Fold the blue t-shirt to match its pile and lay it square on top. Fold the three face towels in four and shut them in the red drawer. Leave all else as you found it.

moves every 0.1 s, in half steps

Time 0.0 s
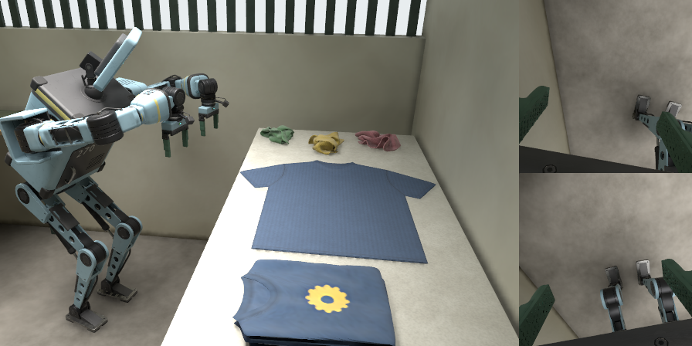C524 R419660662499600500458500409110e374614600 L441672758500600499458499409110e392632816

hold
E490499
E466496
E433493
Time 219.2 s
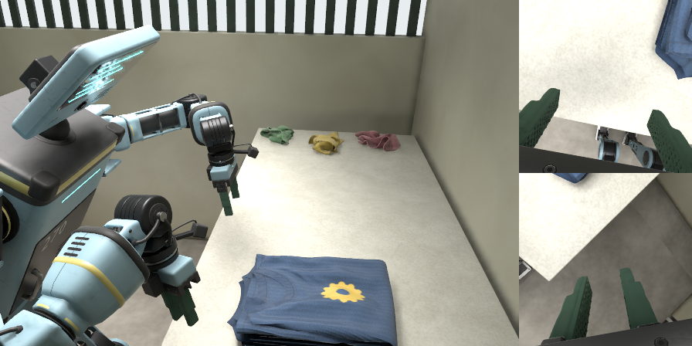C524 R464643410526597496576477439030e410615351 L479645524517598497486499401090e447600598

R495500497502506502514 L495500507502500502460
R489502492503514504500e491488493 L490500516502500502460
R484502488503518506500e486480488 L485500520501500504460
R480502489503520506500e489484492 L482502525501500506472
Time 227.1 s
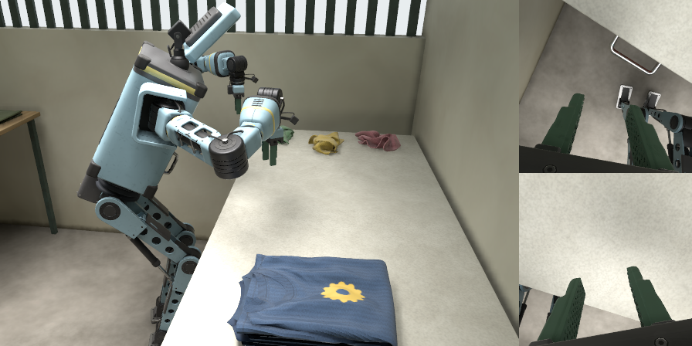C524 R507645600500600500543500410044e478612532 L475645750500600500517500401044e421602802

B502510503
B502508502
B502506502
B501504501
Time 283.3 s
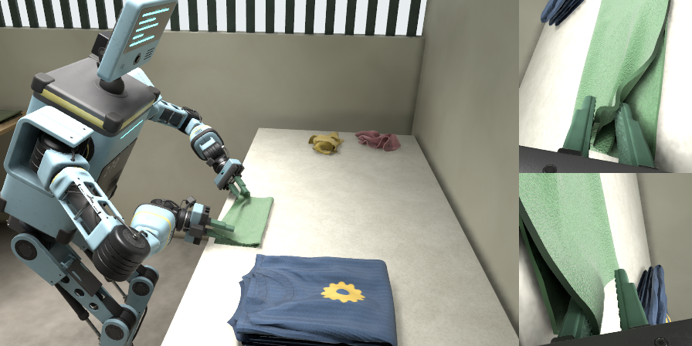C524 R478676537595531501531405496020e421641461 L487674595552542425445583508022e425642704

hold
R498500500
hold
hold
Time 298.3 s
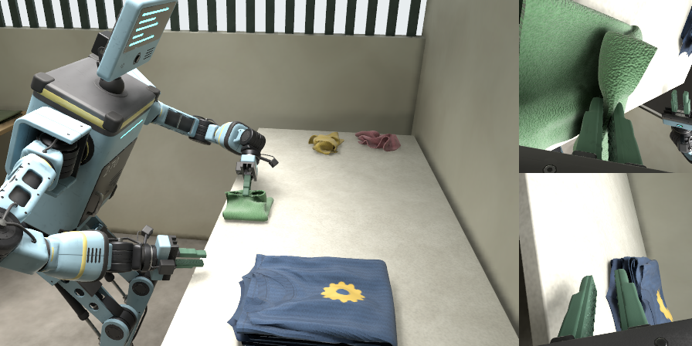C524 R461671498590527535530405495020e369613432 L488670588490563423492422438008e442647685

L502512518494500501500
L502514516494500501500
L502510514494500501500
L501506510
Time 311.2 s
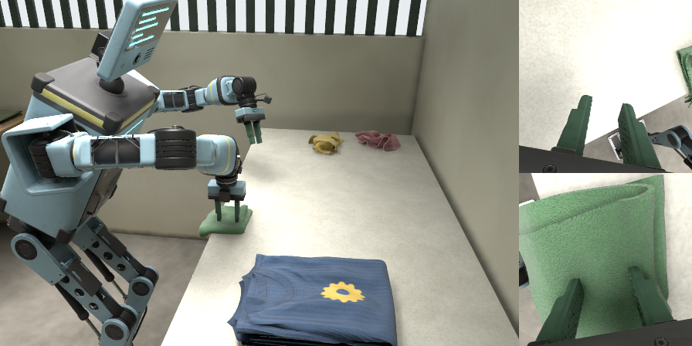C524 R473679561501600500599499486046e449593494 L496643641521588456434479427029e429621710

hold
R500486498498500500490
R500470498
R500460500
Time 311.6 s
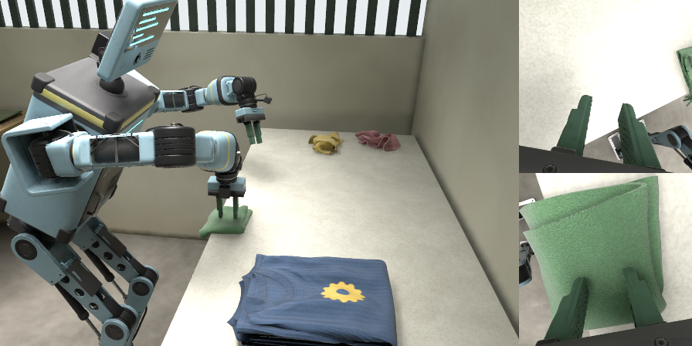C524 R473675561501600499599499486036e449591494 L496643641520588456434479427029e429621710

R498458500502500500500
R499456496510500497500
R499456492518500496500
R495452480524500495500e471480433
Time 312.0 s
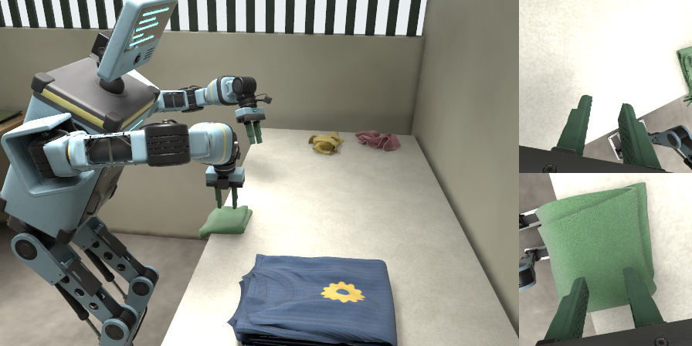C524 R473666560503600508599498486036e446587488 L496643641520587456434479428029e429621710

R491448467527500494500
R490446453531500492500
R486448443533500491500
R486450441535500491500
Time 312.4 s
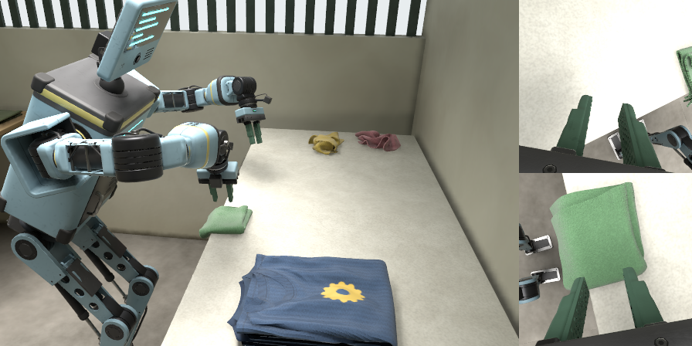C524 R471654549509594531599495485036e435586466 L496643641520587456434479428029e429621710

R486452443535502493500
R487454447535502493500
R485456452535500493500e413526425
R486460456536500495500
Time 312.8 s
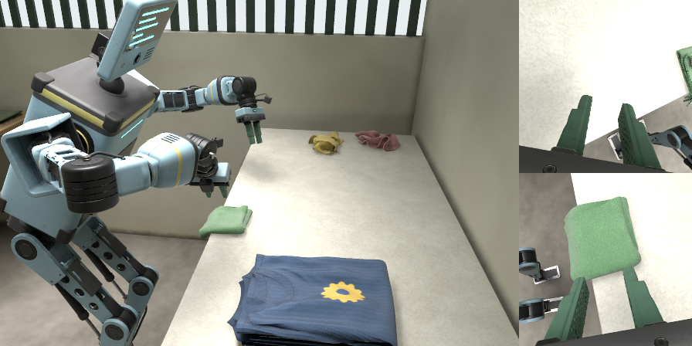C524 R468644538515582555598494483036e416592447 L496643641521587456434479428029e428621710

R488462457534500495500
R489468461532502496500
R489472465529502494500
R490476469525500494500
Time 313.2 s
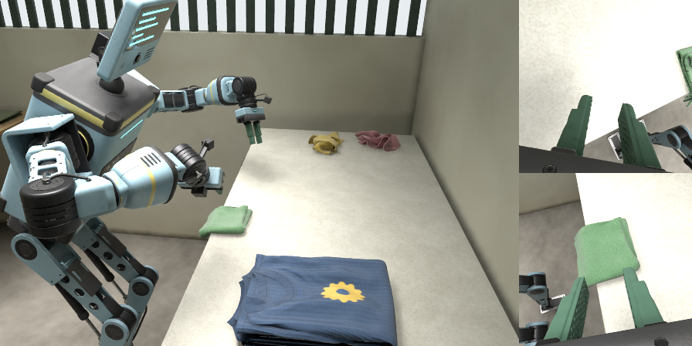C524 R465637529519567572598494480036e400599437 L496643641520587456434479428029e428621710

R490480471524500497500
R491484475522500497500
R493486479518500498500
R493488481516500498500
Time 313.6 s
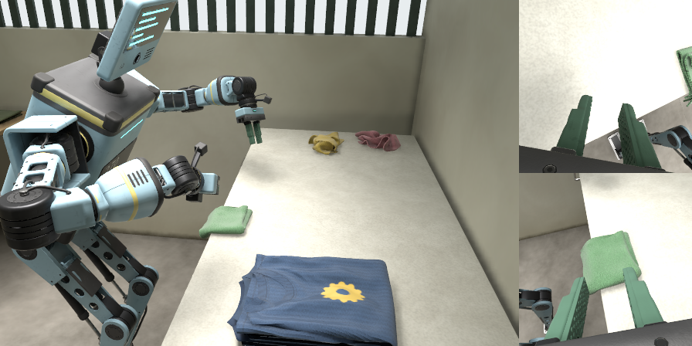C524 R463633524520555581598495479036e390603434 L496643641521588456434479427029e429621710

R494492483514500498500
R497496490508500499500
hold
R500500500
hold
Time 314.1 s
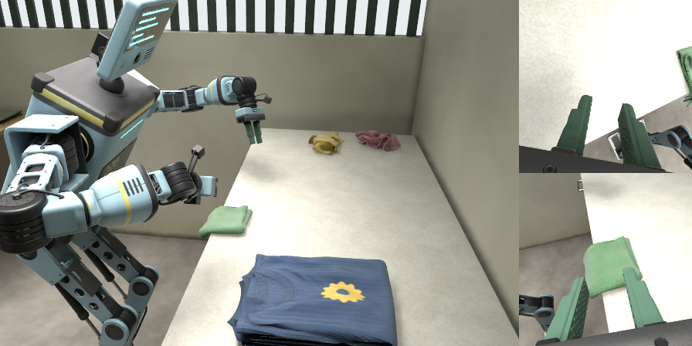C524 R463632522521550584598495479036e387604433 L496643641521588456434479427029e429621710

hold
hold
B500501500
B501503500
B502506500
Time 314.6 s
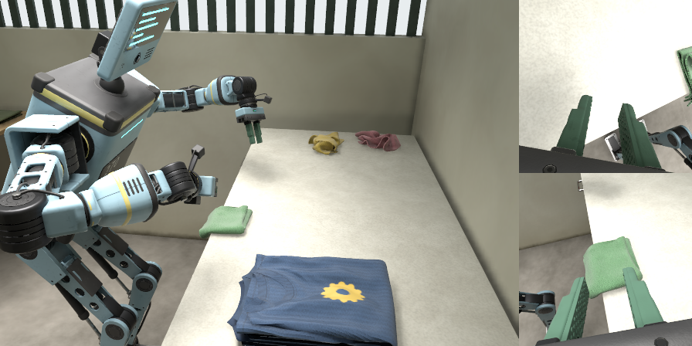C524 R463633523520550584598495479036e387604434 L497642642521588456434479427029e429621710

B504509500
B505512500
B506516500
B506519500
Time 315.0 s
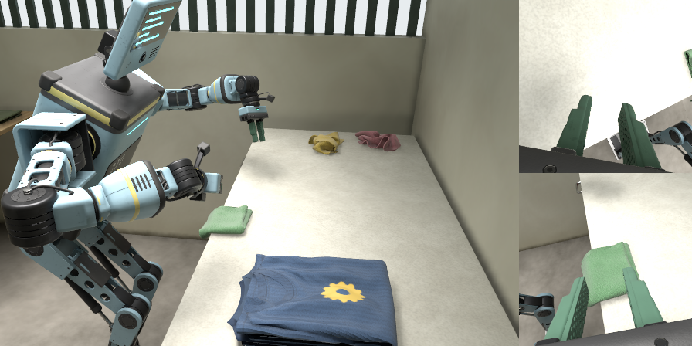C524 R466633527520550584598495479036e390604438 L499643646521588456434479427029e431621715

B507521500
B509523500
B510526500
B510529500
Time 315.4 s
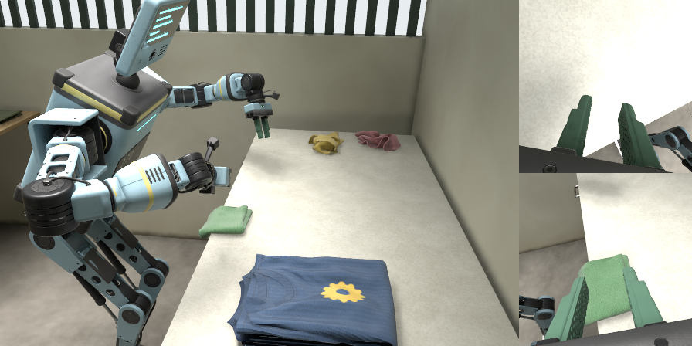C524 R471633538520550584598495479036e395604448 L505643657520588456434479427029e436621724

B511531500
B512532500
B513534500
B513536500
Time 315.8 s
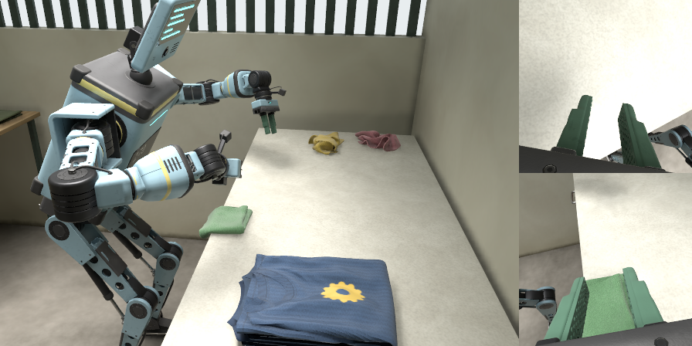C524 R478633550520550584598495479036e402604461 L511643669521588456434479427029e443621737

B513537500
B514538500
B514539500
B514539500
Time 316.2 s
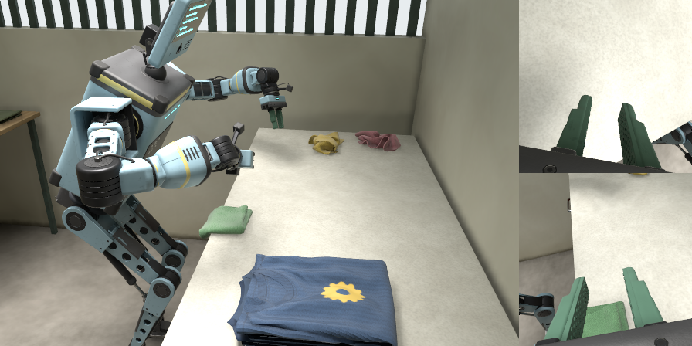C524 R487633568520550584598495479036e410604477 L521643687520588456434479427029e452621753

B514539501
B514539501
B514539500
B514539500
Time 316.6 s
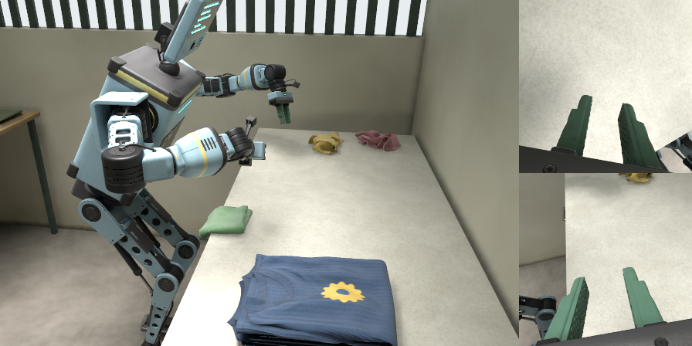C524 R494633582520550584598495479036e419604493 L528643701521588456435479427029e460621769

B514538500
B514536500
B513535500
B512534500
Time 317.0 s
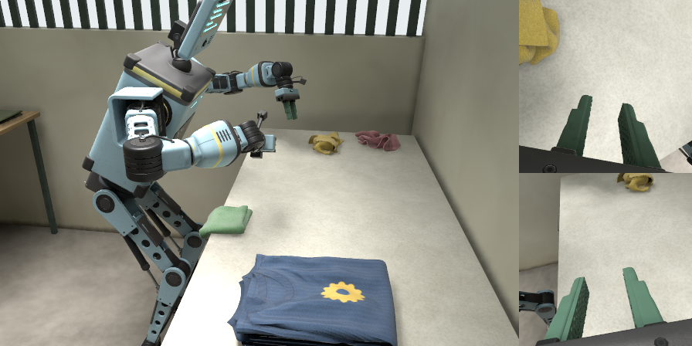C524 R502633597520550584598495479036e427604508 L536643716521588456435479427029e468621784

B511532500
B511530500
B510528500
B509525500
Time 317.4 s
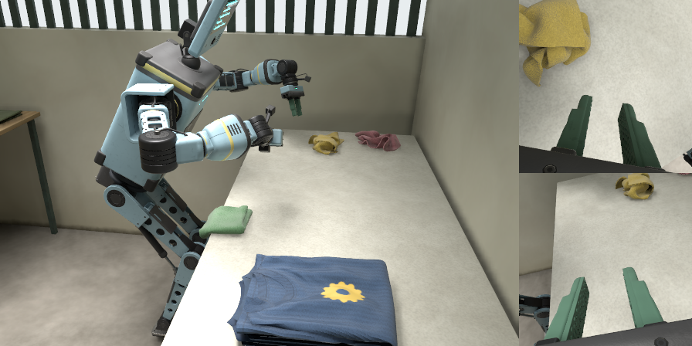C524 R510633611520550584598495479036e433604520 L543643730520588456435479427029e474621797

B509523500
B508520500
B506517500
B505514500
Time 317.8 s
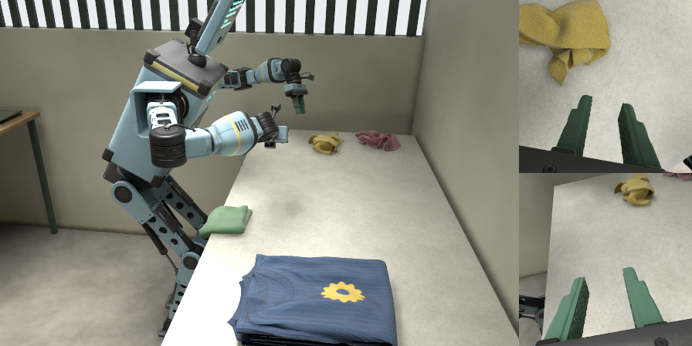C524 R514633618520550584598495479036e438604529 L547643737520588456435479427029e479621805

B504512500
B503509500
B502505500
hold
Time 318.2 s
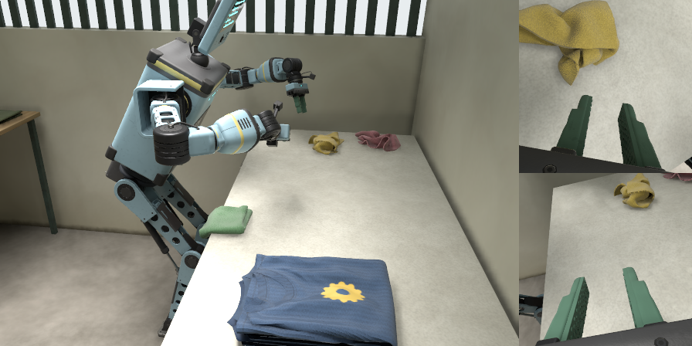C524 R515633622520550584598495479036e440604533 L549643741520587456435479427029e481621809

hold
hold
hold
hold
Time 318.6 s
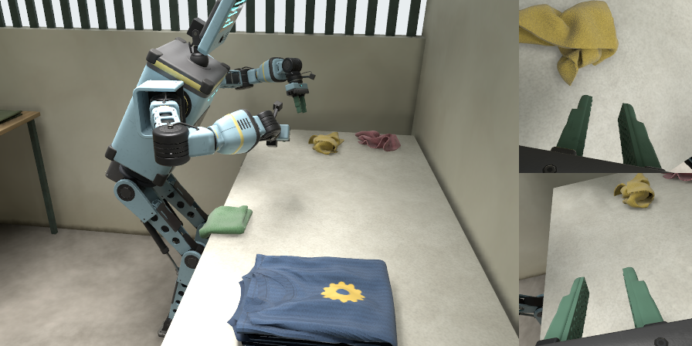C524 R515633622520550584598495479036e440604533 L549643741521588456435479427029e481621809

R503502510495500495496 L500500500500500500508
R506504517493498491500
R507504525492498489500
R508504527490498487500
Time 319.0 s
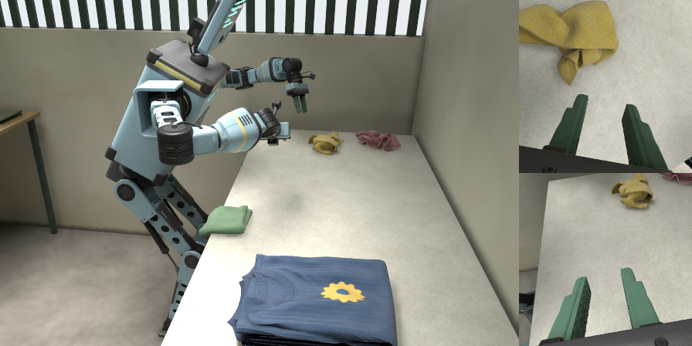C524 R517633626523553582597488481032e442604533 L549643741521588456435479427037e481621809

R510504527490498485500
R510506527490498485500 L498500500
R510508531488498485500
R511510535486498484500 L498500502
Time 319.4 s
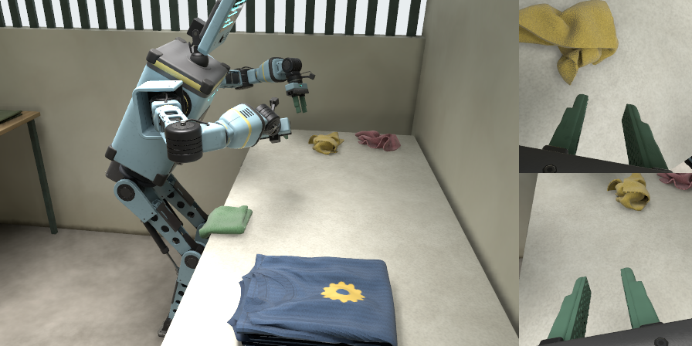C524 R519635632528557577596475484032e448602535 L549643741521588456435479427037e481621809

R513510539485498482500 L498498502
R514510541485498480500e538480515 L498498502
R514514545483498478500 L496498503
R515514550483498478500 L496500503
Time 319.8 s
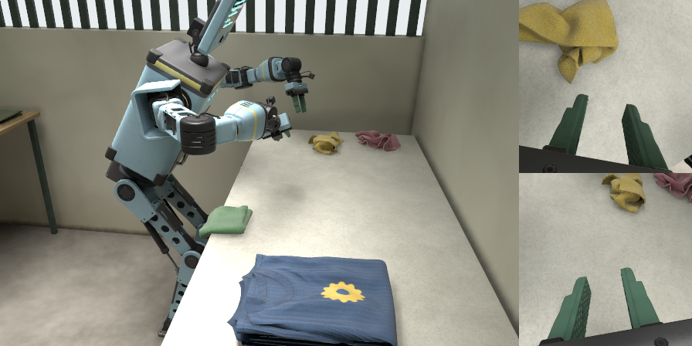C524 R522638642536561571591459490032e457599539 L548642742521588456435479427037e480621810

R515516554483498476500 L496500503
R518516556480498474500 L496498503
R520516560478496473500 L494498503
R521518566480496472500 L494498503
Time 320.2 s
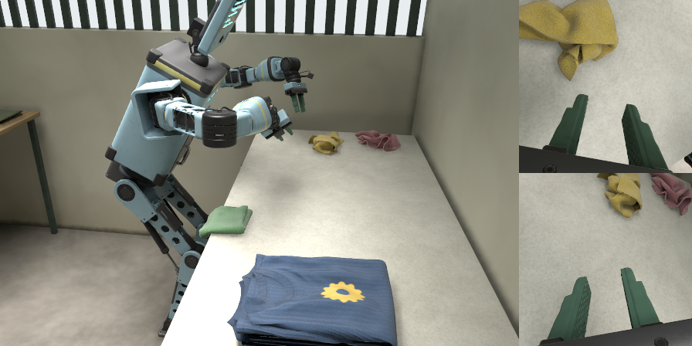C524 R526641655546563563581442500032e471597547 L547642742521588456434479427037e479620810

R522520570482502472500 L495496505498506498500
R522522574484508474500e579524576 L493496505497512496500
R521522584486512474500 L491496505497514494500
R522526590486514474500 L489494506495516495500
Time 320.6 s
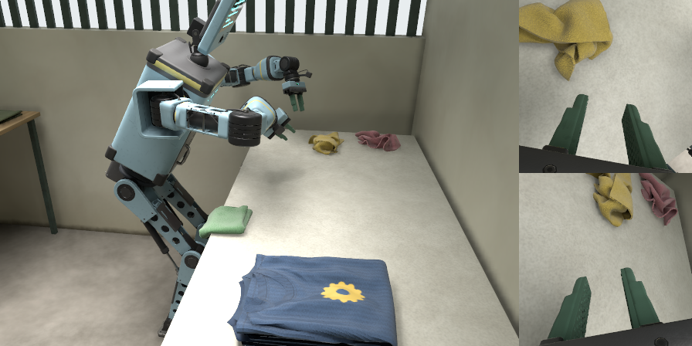C524 R530646672561560553569427503032e488603563 L545641743519586453428480434037e477619812

R523530594489514475500 L487492508495518495500
R523530596489514475500e562538629 L485490508495518493500
R521532594489514475500e548532633 L483490508495516493500
R520532590487514478500 L483488510497516494500
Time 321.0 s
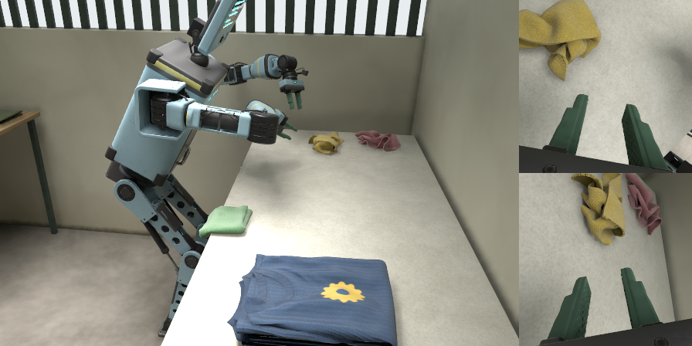C524 R535653693576551541555416503032e501611591 L542639745518583448419482444037e472617814

R521532580487514478500 L485488510497516494500
R520532570489512477500 L485490508495516495500
R516528560489510479500 L483490508495514495500
R515526552489510481500e497518583 L483490508497514494500
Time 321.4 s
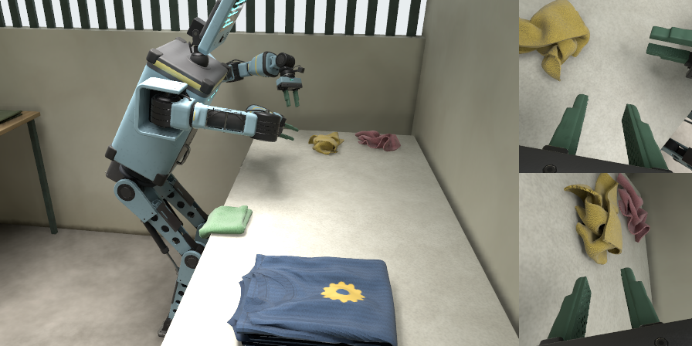C524 R539659708586541530541409506032e504618614 L538636747515581444413485454037e468614816

R516526540490510483500e494514573 L485490508497512496500
R514522532492510485500 L487494506497512496500
R517520524495506491500 L487494506497514494500
R523520517497502496500 L487494506495518493500
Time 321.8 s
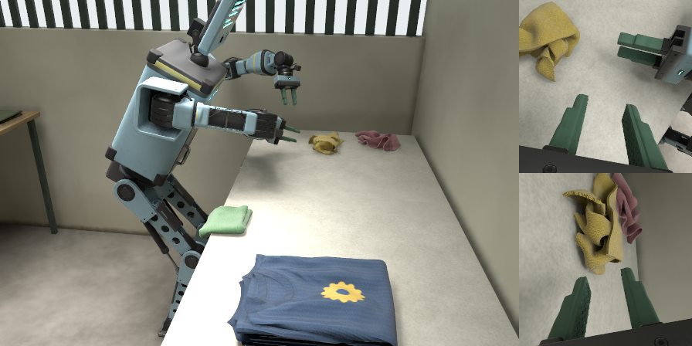C524 R542664715591534523533406509032e502622628 L535635748513579441408488464037e465611818

R530518512 L489492506495518491500
R534516512 L491494505497516490500
R537514507 L488494504497514492500
R537514505 L488496504497514494500
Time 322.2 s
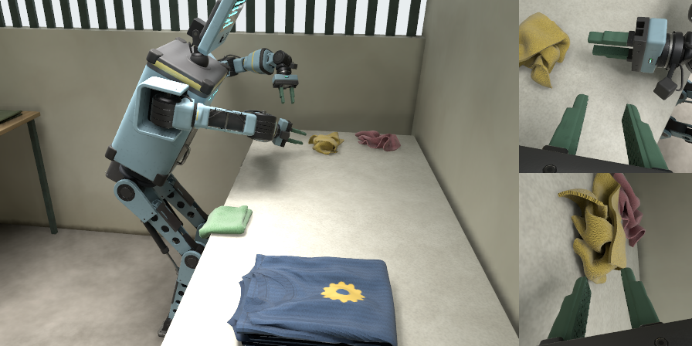C524 R550667717591534523533406509032e501624630 L533633749510577437403493475037e462608819

R537514503 L488496504497514494500
R533512502e499498506 L491496505497512492500
R520506501 L494496503
hold
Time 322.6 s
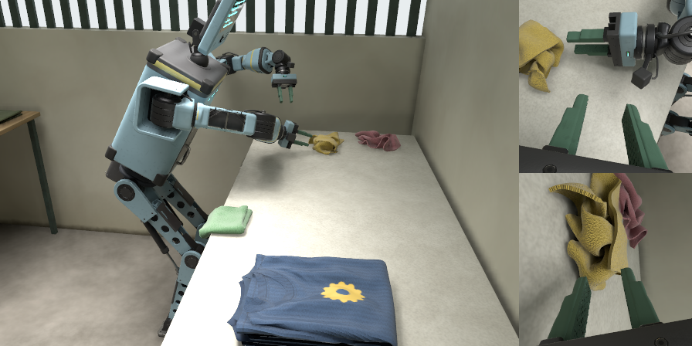C524 R555669717591534523533406509032e501624631 L531633750509576435402497482037e459605820

hold
hold
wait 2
Re497514494
Re492538489
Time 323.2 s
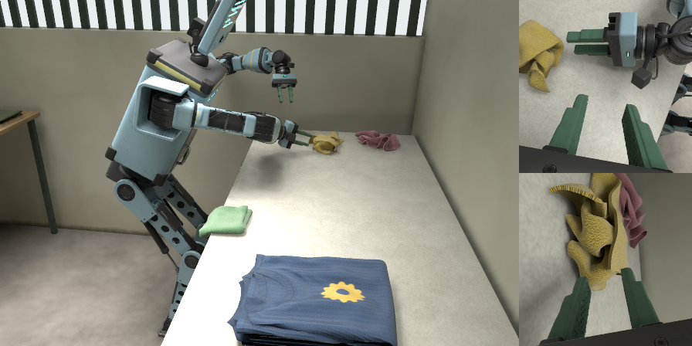C524 R555669717591534523533406509032e501625631 L531633750509576435402496482037e459605820

Re486554486
Re482560486
Re478560489
R498502500e475560493
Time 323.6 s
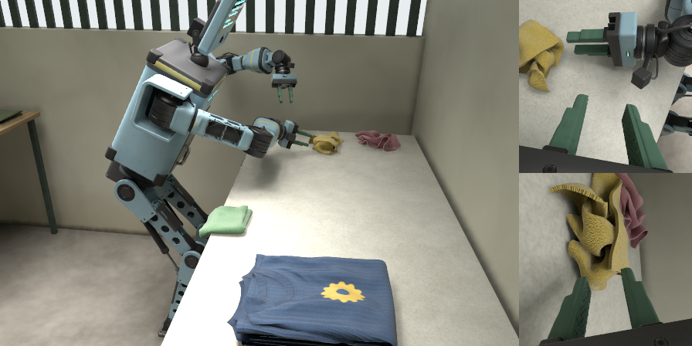C524 R555669717591535523534406509032e497637628 L531633750509576435402496482037e459606820

Re471558496
R500502500e470554500
R508502503e480532505
R515502506
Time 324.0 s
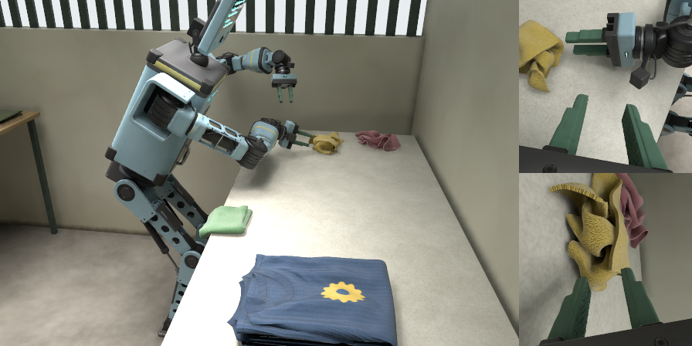C524 R556669718591535523533406509032e492647628 L531633750509576435402496482037e459606820

R523502509
R530500512
R536500511
R538500513
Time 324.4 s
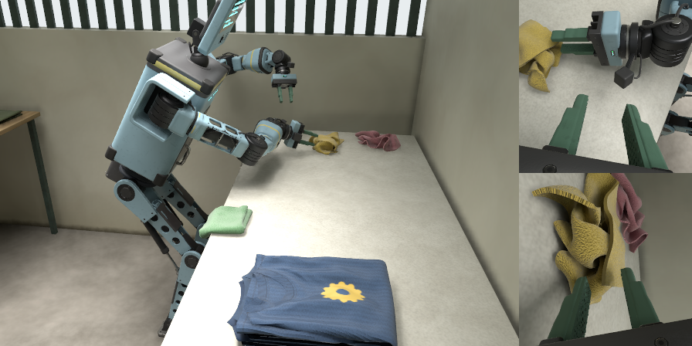C524 R563670720591534523533406509032e492646632 L531633750509576435402496482037e459606820

R538502511
R534500510
R527498506
R521498505
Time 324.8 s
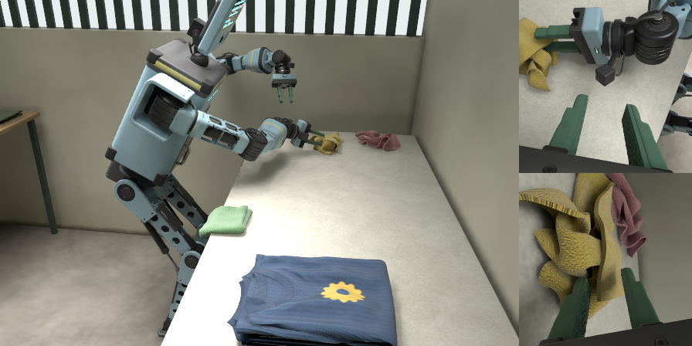C524 R570670722591534523533406509032e492643637 L531633750509576435402496482037e459606820

hold
hold
R500500500
hold
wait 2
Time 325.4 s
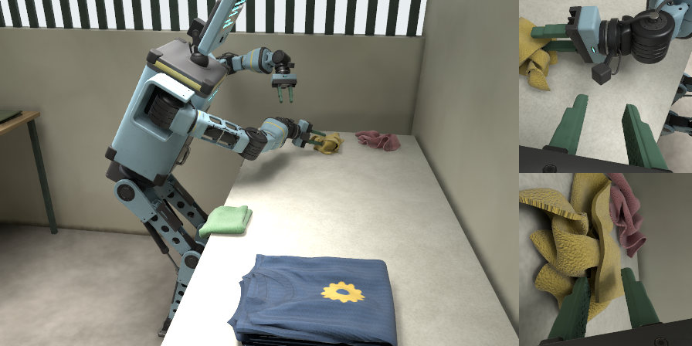C524 R571670722591534523533406509032e492643638 L531633750509576435402496482037e459606820

R500500500500500500468
R500498500
hold
R500498500
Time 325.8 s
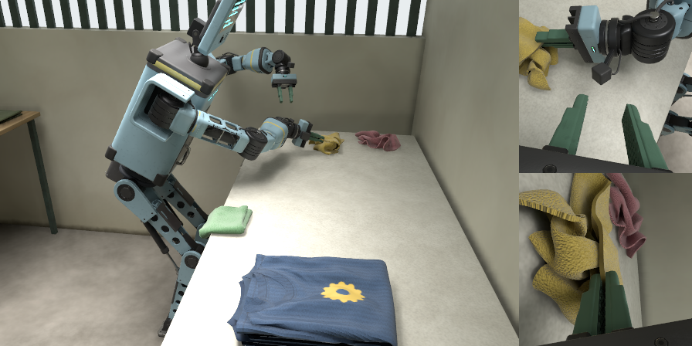C524 R571669722591534523533406509003e492643638 L531633750509576435402496482037e459606820

R500498500
hold
R500498500
hold
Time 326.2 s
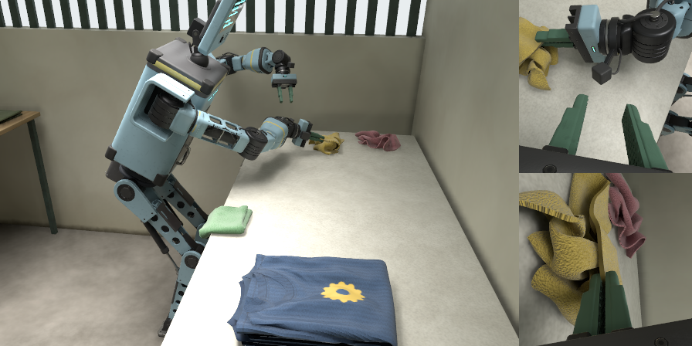C524 R571669722591534523533406509003e492642638 L531633750509576435402496482037e459606820

hold
hold
R498488500498500502500
R498474500499500506500
R498466498499500508500
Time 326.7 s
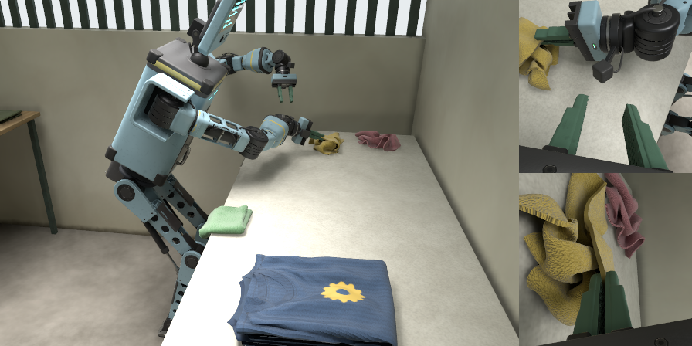C524 R571667722590536523535407509003e493641638 L531633750509576435402496482037e459606820

R498466498497500508500
R496466499497500510500
R496464499497500510500e514472496
R495462497497500510500
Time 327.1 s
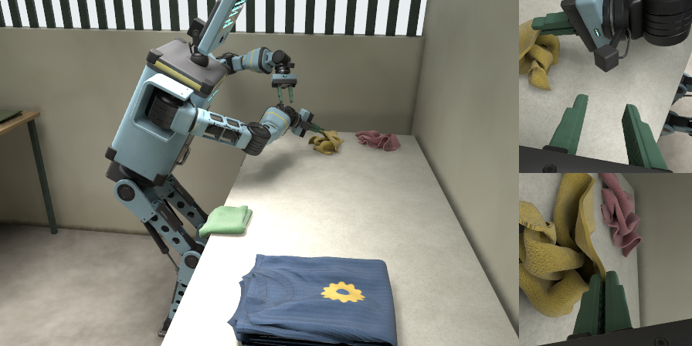C524 R570660722588542523541409510003e495636637 L531633750509576435402496482037e459606820

R495458497497500510500
R495456495498500512500
R493454495496500515500
R491452493496500515500
